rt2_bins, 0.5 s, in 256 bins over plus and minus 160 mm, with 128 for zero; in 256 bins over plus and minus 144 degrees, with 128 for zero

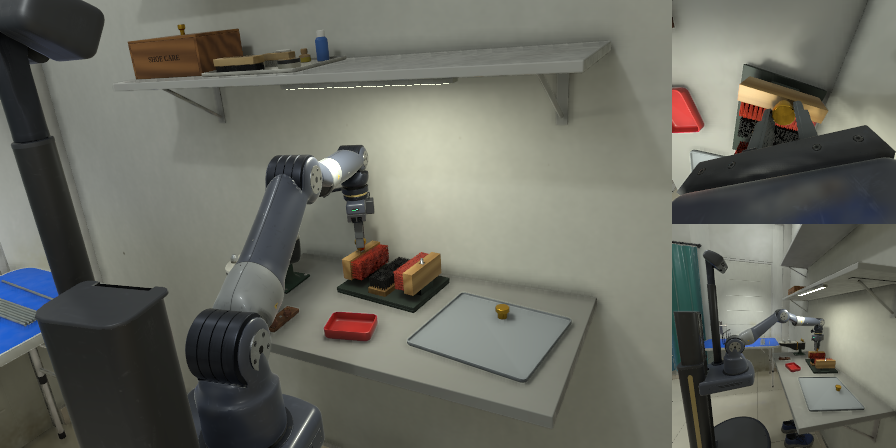R 710 4 120, 0 0 -100, 96 29 0, 30. Base. Camera -600 -501 697, 86 37 -35, 36 -93 -11

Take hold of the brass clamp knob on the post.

0 129 128 128 128 128 75 255 128 128 128
